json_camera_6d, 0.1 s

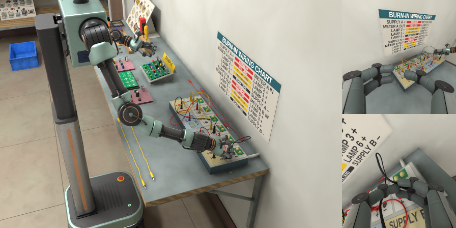R 287 165 1657, 73 20 65, 4 94 -34, 0, tips 0 -8 130, 12 5 132, -12 0 130. L -90 -339 1952, 91 41 -1, -26 57 -78, 18, tips 0 18 130, 12 -17 130, -12 -17 130. Base. Camera 1197, 0 -81 -59
{"right": {"position": [0.287, 0.165, 1.657], "rotation": [0.684, -0.277, -0.675, 0.044, 0.939, -0.341], "gripper": 0.000, "thumb": [0.000, -0.008, 0.130], "index": [0.012, 0.005, 0.132], "middle": [-0.012, 0.000, 0.130]}, "left": {"position": [-0.090, -0.339, 1.952], "rotation": [0.315, -0.714, -0.625, -0.265, 0.567, -0.780], "gripper": 0.018, "thumb": [0.000, 0.018, 0.130], "index": [0.012, -0.017, 0.130], "middle": [-0.012, -0.017, 0.130]}, "base": [0.000, 0.000, 0.000]}

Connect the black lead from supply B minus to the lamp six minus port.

{"right": {"position": [0.285, 0.177, 1.661], "rotation": [0.708, -0.265, -0.654, 0.019, 0.934, -0.358], "gripper": 0.000, "thumb": [0.000, -0.001, 0.126], "index": [0.012, 0.000, 0.129], "middle": [-0.012, -0.002, 0.128]}, "left": {"position": [-0.088, -0.338, 1.952], "rotation": [0.317, -0.713, -0.626, -0.265, 0.567, -0.780], "gripper": 0.019, "thumb": [0.000, 0.019, 0.129], "index": [0.012, -0.017, 0.131], "middle": [-0.012, -0.017, 0.131]}, "base": [0.000, 0.000, 0.000]}
